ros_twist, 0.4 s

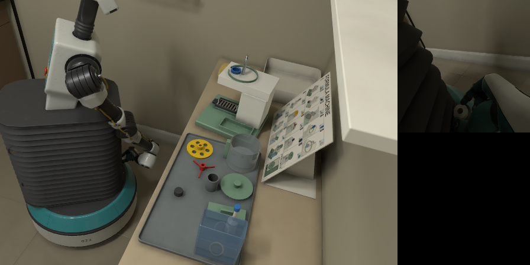R 217 86 271, -73 20 -65, 27 96 0, 12, tips 16 28 124, 15 67 125, 7 44 68, -9 40 61, -21 40 55. Base. Camera 158 -1181 1633, 27 69 -67, 96 -27 11

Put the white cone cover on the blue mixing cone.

twist: {linear: {x: -0.002, y: -0.002, z: 0.009}, angular: {x: 0.02, y: 0.03, z: 0.00}}
gripper: {position: 0.000}
thumb: {thumb_x: 0.000, thumb_y: 0.000, thumb_z: 0.000}
index: {index_x: 0.000, index_y: 0.000, index_z: 0.000}
middle: {middle_x: 0.000, middle_y: 0.000, middle_z: 0.000}
ring: {ring_x: 0.000, ring_y: 0.000, ring_z: 0.000}
little: {little_x: 0.000, little_y: 0.000, little_z: 0.000}
cmd_vel: {linear: {x: 0.000, y: 0.000}, angular: {z: 0.000}}
